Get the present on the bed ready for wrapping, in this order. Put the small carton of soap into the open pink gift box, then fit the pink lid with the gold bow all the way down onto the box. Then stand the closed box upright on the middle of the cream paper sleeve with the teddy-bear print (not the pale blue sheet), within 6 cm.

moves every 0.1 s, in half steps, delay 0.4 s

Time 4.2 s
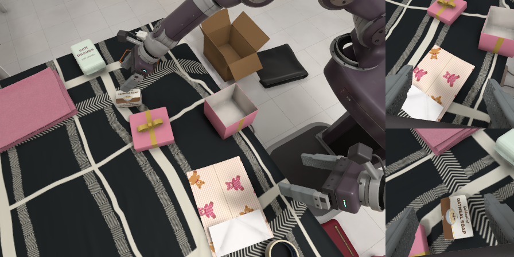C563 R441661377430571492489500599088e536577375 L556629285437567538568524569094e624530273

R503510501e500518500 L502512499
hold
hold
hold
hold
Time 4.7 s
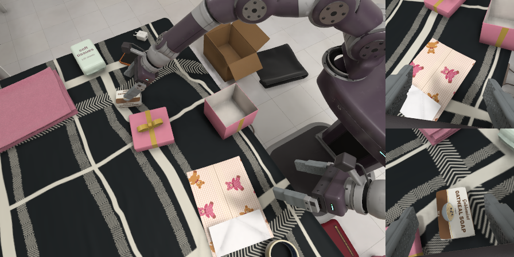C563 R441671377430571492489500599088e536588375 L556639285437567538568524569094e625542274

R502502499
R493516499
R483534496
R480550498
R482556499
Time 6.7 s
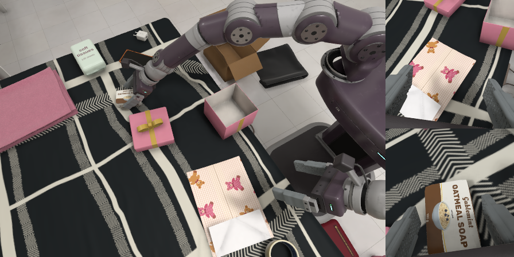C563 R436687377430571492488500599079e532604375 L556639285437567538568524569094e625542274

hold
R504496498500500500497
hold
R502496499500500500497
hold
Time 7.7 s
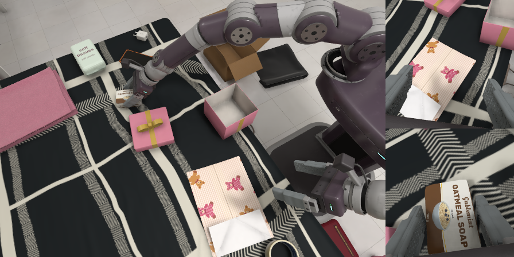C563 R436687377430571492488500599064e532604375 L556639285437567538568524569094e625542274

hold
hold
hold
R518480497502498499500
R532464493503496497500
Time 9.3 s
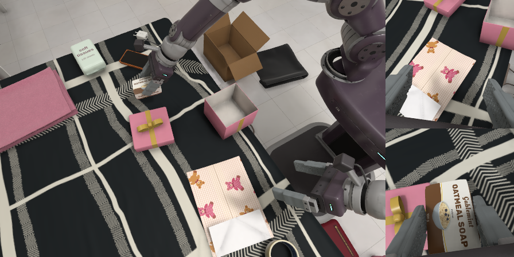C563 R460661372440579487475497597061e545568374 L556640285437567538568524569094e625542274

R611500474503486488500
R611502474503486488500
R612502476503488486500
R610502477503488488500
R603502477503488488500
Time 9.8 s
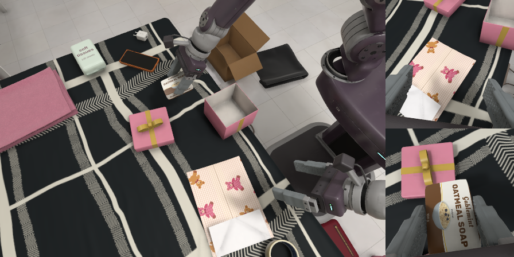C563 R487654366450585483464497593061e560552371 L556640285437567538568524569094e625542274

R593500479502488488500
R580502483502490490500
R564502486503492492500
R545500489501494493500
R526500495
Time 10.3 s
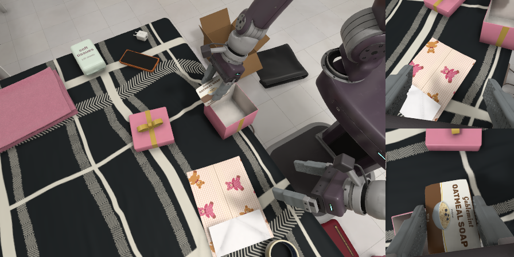C563 R518655359462591481453498588061e578543368 L556639285437567538568524569094e625542274

hold
hold
hold
R502498499
hold
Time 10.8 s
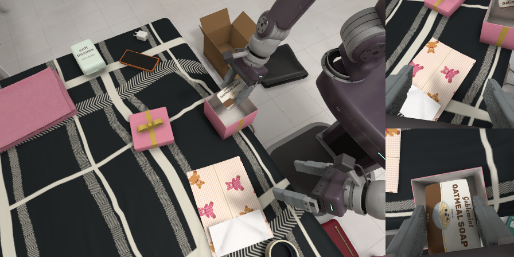C563 R530655356467593481448499586061e582541367 L556639285437567538568524569094e625542274

R502498499
R502500499
hold
hold
hold
R500520500503500497500
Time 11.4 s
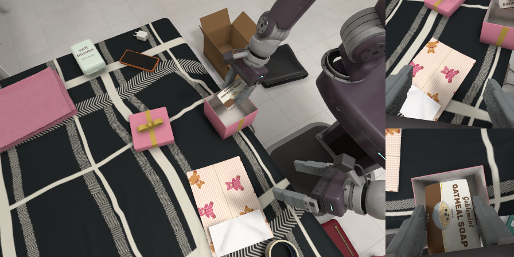C563 R530655356468593481448500586061e582541367 L556639285437567538568524569094e625542274

R499546498505500491500
R497564497508500488500
R498572496508500488500
R499566498508500488500
R499554498507500491500
R499544498506500493500
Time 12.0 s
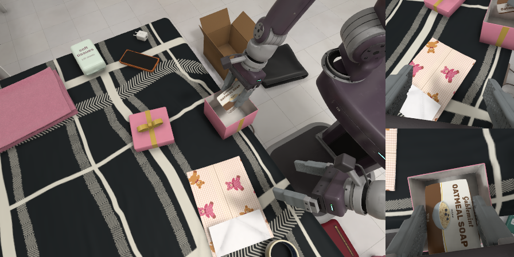C563 R529662356472595483449500586061e574547366 L556639285437567538568524569094e625542274

R502536499504500494500
R508534503505500491500
R513532505506500489500
R511530506508500488500
R509534505508500488500
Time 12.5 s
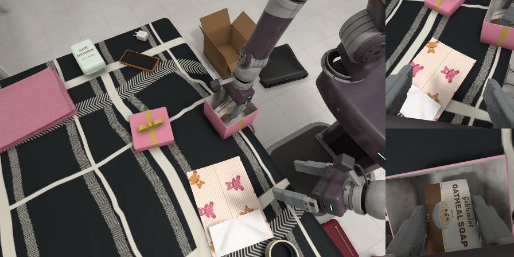C563 R528679355482598489448500586061e561558363 L556639285437567538568524570094e625542274

R505526502505500491500
hold
hold
hold
R502498499
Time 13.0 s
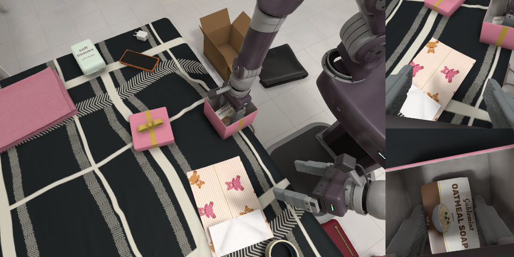C563 R531687357491600495449500586062e551562361 L556639285436567538568524570094e625542274

hold
R503498501
hold
R503498501500500500515
hold
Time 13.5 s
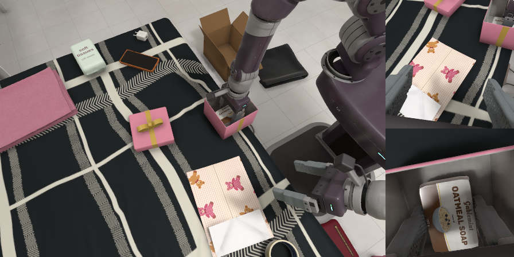C563 R530687357492600496449500586061e550562360 L556640285437567538568524569094e625542274

hold
hold
hold
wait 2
R499484498497500503500
R498464496495500509500
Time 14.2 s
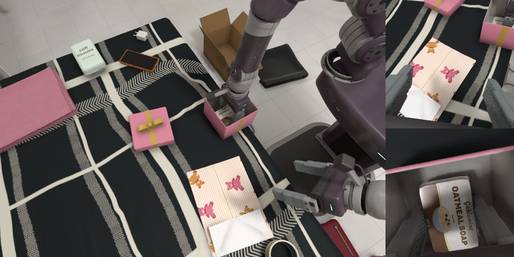C563 R531687357492600496449500586061e550562361 L556639285437567538568524569094e625542274

R496440495491500515500
R495422493489500520506
R487410495485500526500
R479404496480500530500
R451430493481502528500
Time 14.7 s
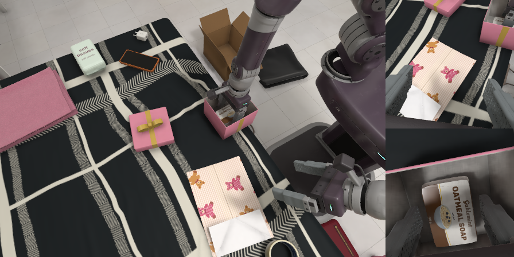C563 R530684356489599494449500586076e554559361 L556640285437567538568524569094e625542274

R416468488488504523500
R393494485491506519500
R389502485490508517500
R391504484489508520500
R391502484490508522500
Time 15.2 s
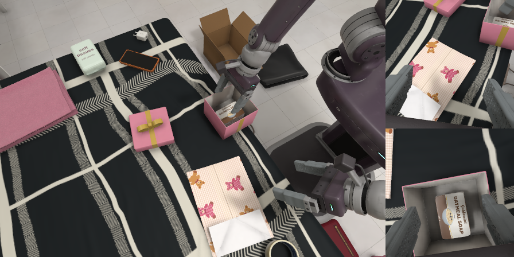C563 R524662355466592480449500586082e577549366 L556639285437567538568524569094e625542274

R393500485492508521500
R396500486491508519500
R403500487491508519500
R416500488493506518500
R435498491496504515500
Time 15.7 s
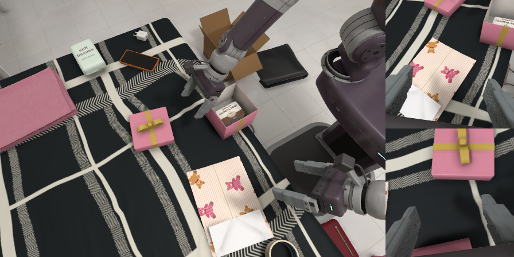C563 R492663350448582475455500590082e564563365 L556639285437567538568524570094e625542274

R452498495496504511500
R472498497
R490498498
hold
hold
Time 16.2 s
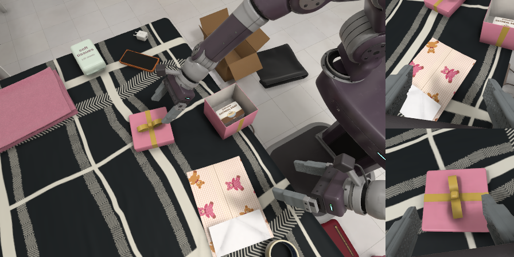C563 R471664347437573473460500592082e557573365 L556639285437567538568524570094e625542274

R492514497499500503474
R482532493
R474546490
R471550488
R478552490
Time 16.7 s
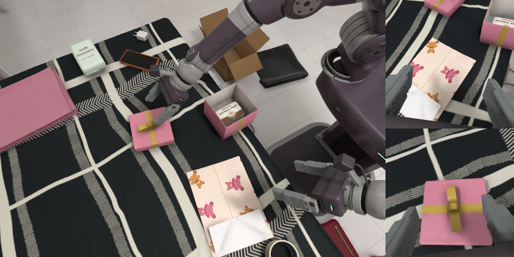C563 R467664347435571473461500592081e555577364 L556639285437567538568524569094e625542274

R487548495
R495538498
R499526498
R502512499
hold
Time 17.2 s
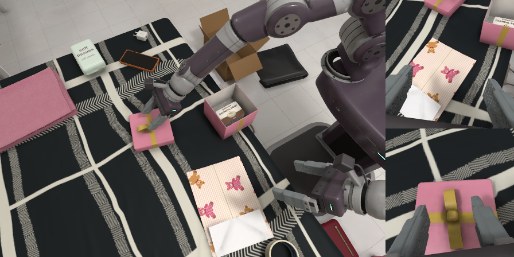C563 R460677344435571472461500592056e548590363 L556639285437567538568524569094e625542274

hold
hold
R500498500
R500498500500500500460
R502498499500500500460
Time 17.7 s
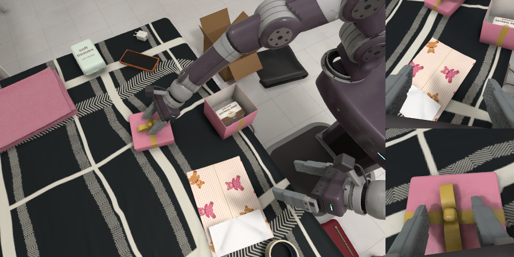C563 R460683344435570472461500592056e548594363 L556639285437567538568524569094e625542274

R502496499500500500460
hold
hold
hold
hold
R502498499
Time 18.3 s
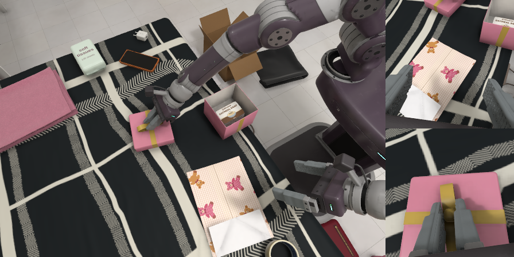C563 R459682344435571472461500592017e548594363 L556639285437567538568524569094e625542274

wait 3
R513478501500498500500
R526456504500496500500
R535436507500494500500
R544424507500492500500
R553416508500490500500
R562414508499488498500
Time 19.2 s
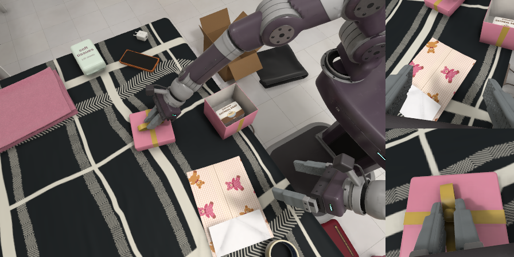C563 R461680344435571472460500592017e549593363 L556640285437567538568524569094e625542274

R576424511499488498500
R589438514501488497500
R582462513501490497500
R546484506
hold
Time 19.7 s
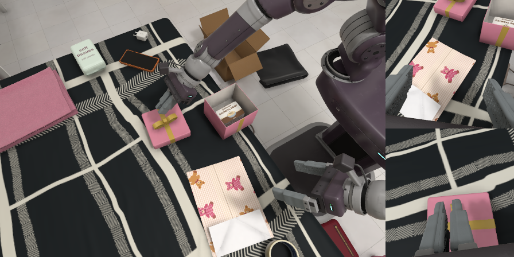C563 R477657347437570466452500588000e564569367 L556640285437567538568524569094e625542274

hold
R491512504500500500540
R480526509500500500540
R472538510500500500540
R468540512500502500540
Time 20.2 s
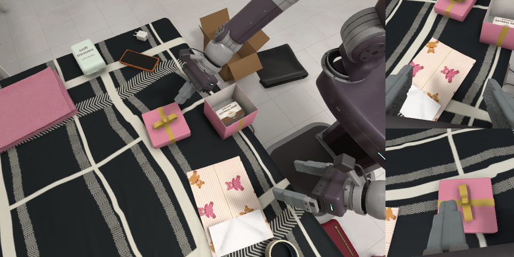C563 R488653349439571464448500586000e572563368 L556640285437567538568524569094e625542274

R474534511500502500540
R482524508499502503514
R491512504
R499502503500500500500
hold
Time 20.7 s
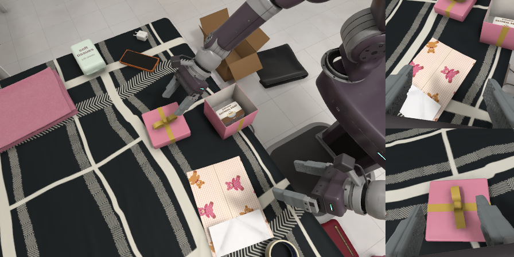C563 R481661351440571464449500586080e565569369 L556639285437567538568524570094e625542274

hold
R493514494501500502474
R483532490
R477546486
R474552485
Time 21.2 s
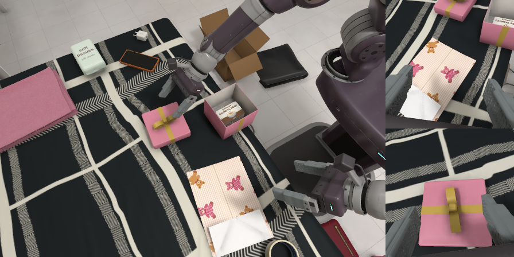C563 R479664352439571464449500586082e562573370 L556639285437567538568524569094e625542274

R479554487500502500500
R488548492
R496538495
R502528499
R503514501
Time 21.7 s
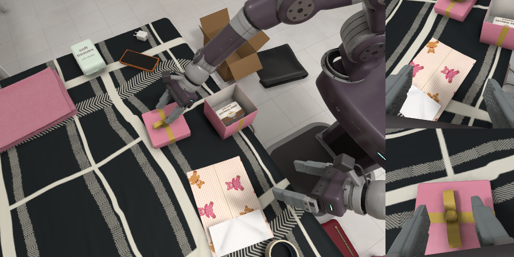C563 R473677348439571464449500586056e555585368 L556639285437567538568524569094e625542274

hold
hold
hold
hold
R502498499500500500460
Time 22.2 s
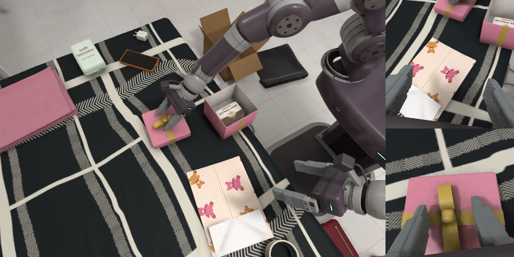C563 R472683348439571464449500586056e553590368 L556639285437567538568524569094e625542274

R502498499500500500460
R502498499500500500462
hold
hold
hold
R512476502500498500500
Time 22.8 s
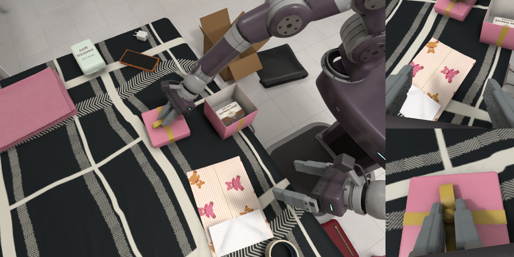C563 R472683348439571464449500586017e553591368 L556639285437567538568524569094e625542274

R520454502
R529434503500496500500
R538424503500494500500
R548414505500492500500
R560412507500492500500
R576422509499492498500
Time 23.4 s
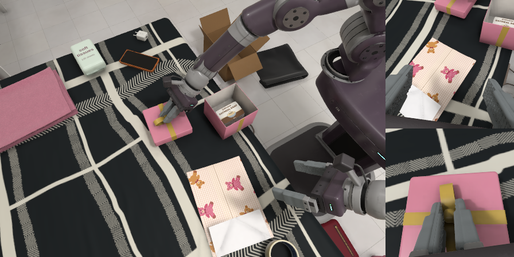C563 R476675348439571463448500586017e557583368 L556640285437567538568524569094e625542274

R589440510499492498500
R599464512499492498500e561444506 Le502500499
R606482513499494498500
R606494513499494498500
R605500511499492498500
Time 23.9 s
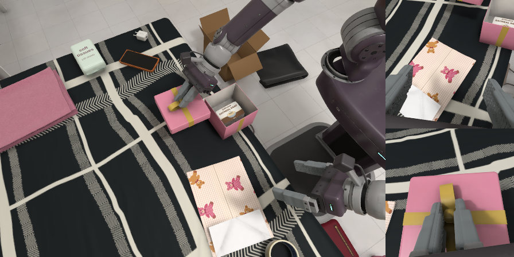C563 R491656351441570460444499583017e570566370 L556640285437567538568524569094e625542274

R594504512
R578508510499494498500
R560514507
R541516504e490496511 Le502500499
R520510502e490500507
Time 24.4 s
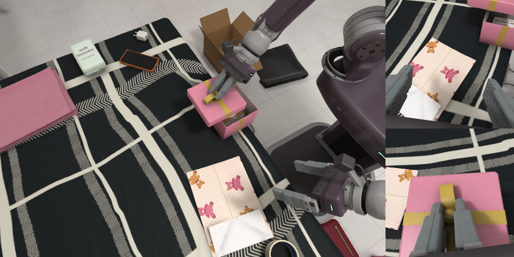C563 R519652354443570457439500579017e586554371 L556639285437567538568524569094e625542274

Re496500502
hold
R502498499
R502498499501500502500
R504500498503500507500
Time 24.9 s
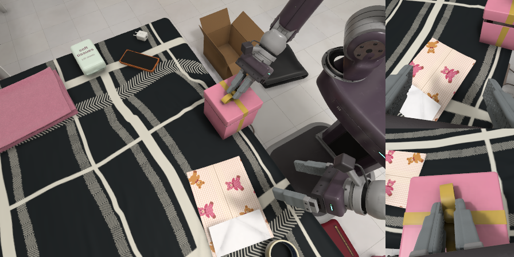C563 R530656356445571455438501578017e586551374 L556639285437567538568524569094e625542274

R507502495503500512500
R506504493501500513500
R505506496502500510500
R504508498501500508500
R504508500501500506500
R499504503502500504500
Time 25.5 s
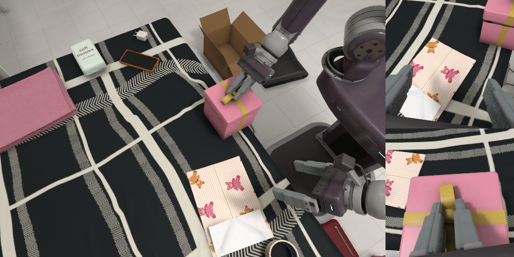C563 R530656355442569456438496578017e587552374 L556639285437567538568524569094e625542274

R494502502e486502504 Le502500499
R490500502
R488500503
R488500503
R492502501498500496500
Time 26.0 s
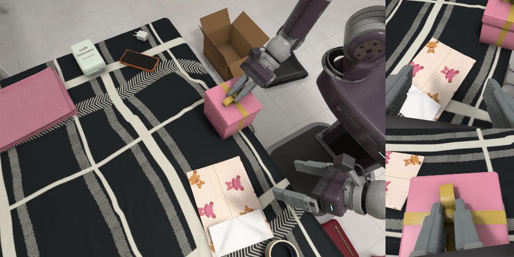C563 R531658355437565457438491578017e585554375 L556639285437567538568524569094e625542274

R496506502497500488500
R496508502496500486500
R496510500496500486500
R498508501
R500508500
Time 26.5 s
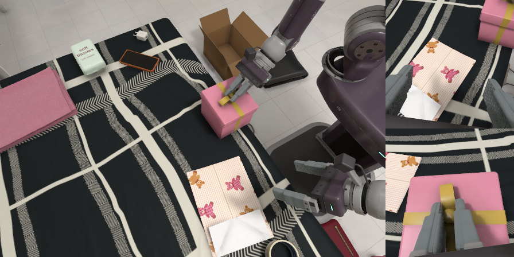C563 R528659356439567457438493578017e582554375 L556639285437567538568524569094e625542274

R502510499
R502510499500500500500
R502510499
R502508499
R500508500
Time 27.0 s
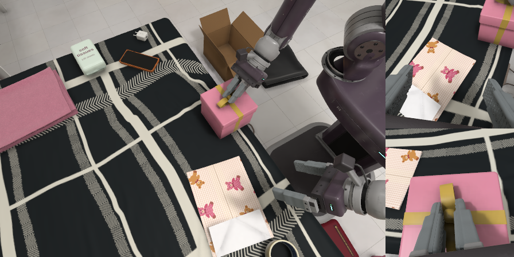C563 R527662356444570455437500578017e578556376 L556639285437567538568524569094e625542274

R500510500
R503510501
R503510501
R500496500
R499494498
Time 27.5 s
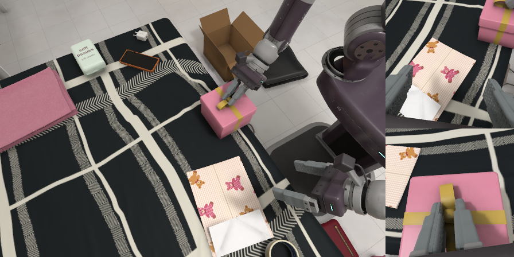C563 R527665356445570455437500578017e577558377 L556639285437567538568524569094e625542274

hold
hold
hold
hold
R503498501500500500525 L496512517508492494460
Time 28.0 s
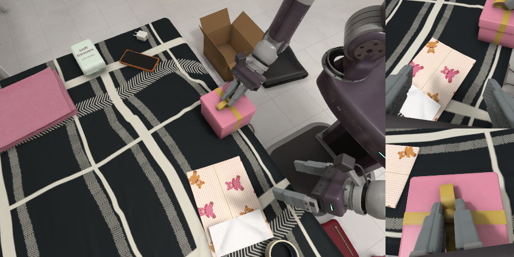C563 R527666356445570456437500578017e576558377 L556640285437567538568524569094e625542274

R503496501 L492524536518482486460
R499478503 L489534550525474478460
R495458509499500498500e504462505 L488538558531470476460e481510511
R481456528495496489500e500472504 L486542563533468475460e455526526
R469470550490490476500 L486544565533468475481
R459488572485486465500 L486544565532468473500
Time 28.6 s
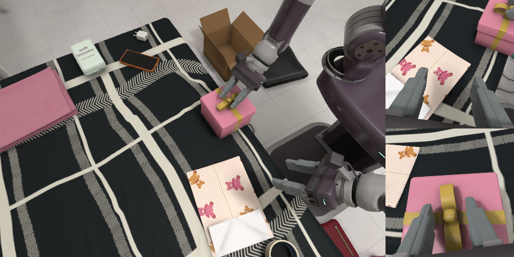C563 R527665356445570455437500578042e576558377 L554643290438568539563513577054e623543275

R454504581484484459480 L485542565532468473500
R453518583485484456500 L485542565533468475500
R461530576488486462500 L486542563533468475500
R476550552492492477500 L486542563533468475500
R489562524e457558532 L486540563533468475500e481524521
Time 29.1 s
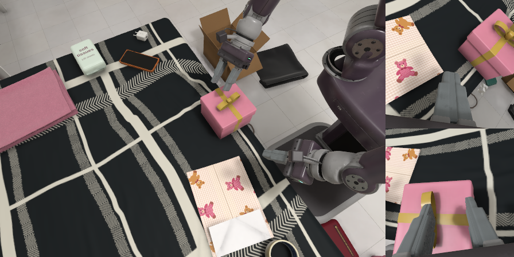C563 R518658371467576444433523571027e567553388 L549656309444571543532471590000e608552284

R498556505500500500500 L487538560533468475500
R502542499 L488536558530472478500
R501522497 L489528546525476483500
L493520534518482486500
L499508518510490493500
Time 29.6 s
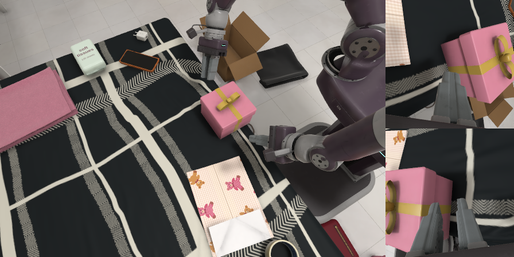C563 R512671383486577437435540564022e553569400 L544668326447570548496441581000e599564294

L502502506
hold
hold
hold
hold
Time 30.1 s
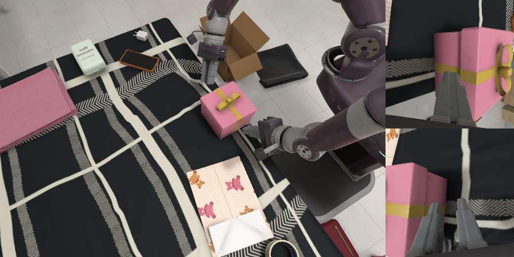C563 R512674383485577438435540564022e552571400 L542672334448568551479432570000e596569299

L502496499
hold
L502496499
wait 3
R503520497 L501522502
R507544491 L499544507
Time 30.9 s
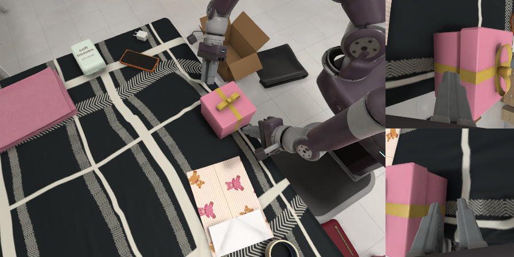C563 R512674383485577438434539564022e552571400 L542672334448568551479432570000e596569299

R513554479 L491554519
R520548470 L485550530500500500500
R523532466 L484534533
R521514469 L484516529
R514502483 L490502517
hold
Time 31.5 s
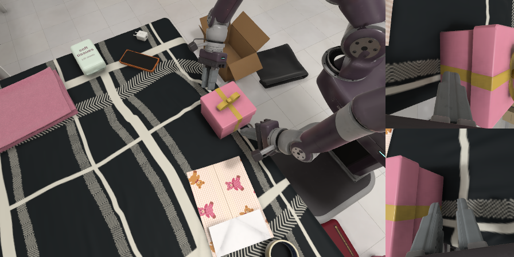C563 R513682380485577438434540564022e550576401 L541680336448568551479432570000e593576301

R507500495
hold
hold
R506500493 L498498505
R507500491 L497498508
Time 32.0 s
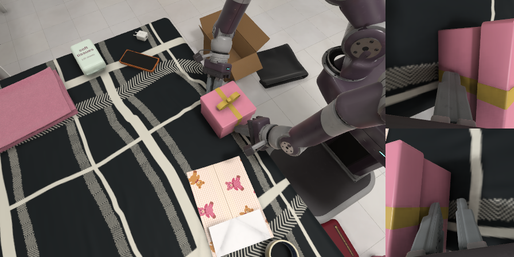C563 R516687375484577438435539565021e549578399 L538685342448569551478432570000e591582305

hold
R507500491 L495498509
hold
R509500490 L495498509
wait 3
R509494490 L495492509
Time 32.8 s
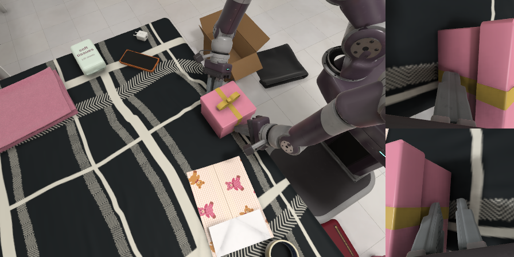C563 R517687375484577439435538565021e549578398 L537685342448569550478432570000e591582305

R509488490 L495486509
R509482490 L495478509
R509480490 L495474509
R507486491 L493478509
R507494491
hold
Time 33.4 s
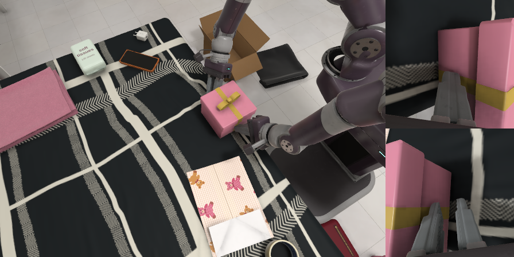C563 R517686374484578439435538565021e549577398 L538685342448569550478433570000e592581305

hold
R510482487497496499500 L493476505
R507464482 L494460501502498504500
R505456465497494497500 L494450485503496503500
R502460445498492496500 L495452467503494503500
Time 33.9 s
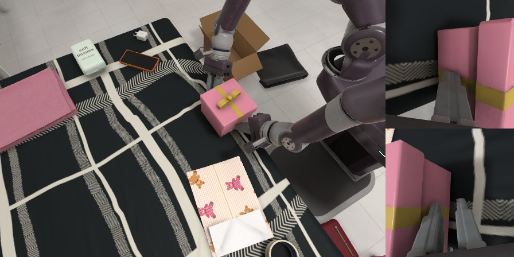C563 R516683374484578439435538565021e550574397 L538682342448569550478433571000e592579305

R503472420497490497500 L494466446503494503500
R503484405497490499500 L493480429502494504500
R501494397497490499500 L493488418501492502500
R502498393497488497500 L493492414503492501500
R502498393495488498500 L491494414503492503500
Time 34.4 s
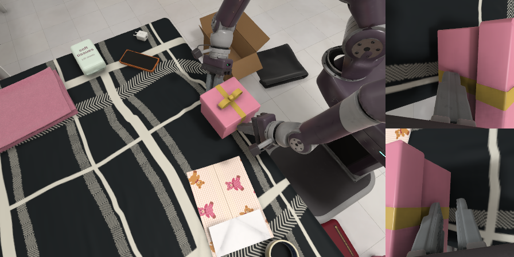C563 R515674367486578439432538563021e551567392 L538673335446569548475432569000e595571302

R502498393496490500500 L493494414502490504500
R502496393496490500500 L493494414501490502500
R503496392497488499500 L493496414503492501500
R502498393497488499500 L493496414503492503500
R502500393496490500500 L493496414502490504500
